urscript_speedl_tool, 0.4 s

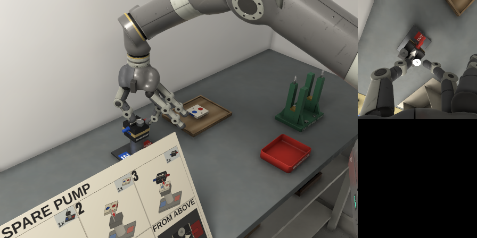R -94 653 940, 0 100 0, 99 0 -17, 27, tips 0 -27 176, 30 125 157, 0 24 178, -30 124 157. Base. Camera 803, 2 57 82, 100 -3 0

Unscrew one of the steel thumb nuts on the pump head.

speedl(in_tool([0.000, 0.000, 0.000, 0.00, 0.00, 0.00]), a=5)
rq_move(233)
set_thumb([0.000, 0.017, 0.000])
set_index([0.000, 0.000, 0.000])
set_middle([0.000, -0.022, 0.000])
set_ring([0.000, 0.000, 0.000])
set_base([0.000, 0.000, 0.000])
